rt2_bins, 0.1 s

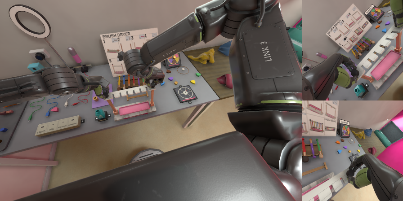R 443 -124 225, 0 0 -100, 54 -84 0, 18, tips 16 31 124, 24 65 125, 6 64 125, -9 40 64, -21 39 57. L 442 121 227, 0 1 -100, -96 27 0, 18, tips 15 -31 124, 24 -63 125, 6 -63 124, -10 -40 64, -21 -39 57. Base. Head -16 56. Camera 92 -19 624, 53 -15 -83, -27 -96 0

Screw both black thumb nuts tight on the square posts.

0 128 128 128 128 129 103 246 128 128 128 128 127 128 128 128 128 128 128 127 128 128 127 128 129 128 127 128 103 248 128 128 128 128 128 128 128 128 128 128 128 127 128 128 128 128 128 128 128 128
